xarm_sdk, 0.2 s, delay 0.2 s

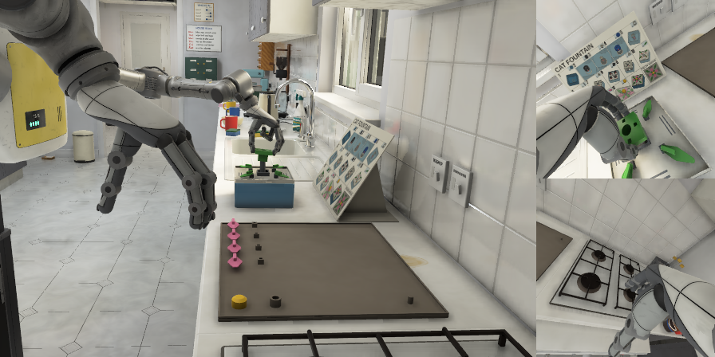R 547 -525 303, 0 0 -100, 98 -18 0, 104, tips 9 -10 133, 25 112 135, 6 113 135, -11 113 131. L 593 491 172, -7 -9 -99, -98 -17 9, 50, tips 13 -16 134, 26 -83 135, 7 -83 135, -11 -47 61. Base. Camera 712 -1043 479, -6 97 -25, 100 7 3
right.set_servo_cartesian([547.2, -524.8, 302.7, 179.9, 0.0, 79.8])
right.set_gripper_position(850)
right.move_thumb(8.8, -10.0, 133.1)
right.move_index(24.9, 112.3, 134.9)
right.move_middle(6.5, 112.7, 135.3)
right.move_ring(-11.4, 113.1, 131.3)
left.set_servo_cartesian([593.5, 491.4, 172.4, 174.9, -4.6, -80.0])
left.set_gripper_position(414)
left.move_thumb(13.0, -16.4, 133.9)
left.move_index(26.0, -82.8, 135.3)
left.move_middle(7.5, -83.3, 135.1)
left.move_ring(-10.8, -46.6, 60.5)
base.move(0.0, 0.0, 0.0)

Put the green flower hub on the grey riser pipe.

right.set_servo_cartesian([547.1, -525.1, 302.6, 179.8, 0.0, 79.8])
right.move_thumb(8.8, -9.9, 133.1)
right.move_index(24.9, 112.2, 134.9)
right.move_middle(6.5, 112.7, 135.4)
right.move_ring(-11.4, 113.1, 131.4)
left.set_servo_cartesian([594.8, 493.1, 169.4, 177.5, -2.1, -80.1])
left.set_gripper_position(295)
left.move_thumb(14.5, -39.3, 129.9)
left.move_index(24.6, -71.3, 133.6)
left.move_middle(7.1, -72.3, 132.5)
left.move_ring(-10.8, -46.1, 60.4)
base.move(-0.2, 0.0, 0.0)
